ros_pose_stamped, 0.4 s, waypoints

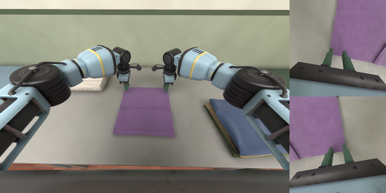R 649 -136 32, -2 0 -100, 100 -3 -2, 30. L 655 114 37, -1 0 -100, -100 3 1, 29. Base. Head 0 50. Camera 200 0 481, 64 0 -77, 0 -100 0
right_pose: {position: {x: 0.6493, y: -0.1357, z: 0.0321}, orientation: {x: -0.719, y: -0.695, z: 0.007, w: 0.008}}
right_gripper: {position: 0.0299}
left_pose: {position: {x: 0.6550, y: 0.1143, z: 0.0374}, orientation: {x: 0.697, y: -0.717, z: -0.002, w: 0.003}}
left_gripper: {position: 0.0294}
base: {forward: 0.0000, left: 0.0000, turn_left: 0.000}
head: {pan: -0.001, tilt: 0.873}

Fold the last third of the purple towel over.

right_pose: {position: {x: 0.6529, y: -0.1351, z: 0.0294}, orientation: {x: -0.718, y: -0.697, z: 0.002, w: 0.003}}
left_pose: {position: {x: 0.6589, y: 0.1132, z: 0.0344}, orientation: {x: 0.697, y: -0.717, z: 0.004, w: -0.001}}
base: {forward: 0.0001, left: -0.0004, turn_left: 0.000}
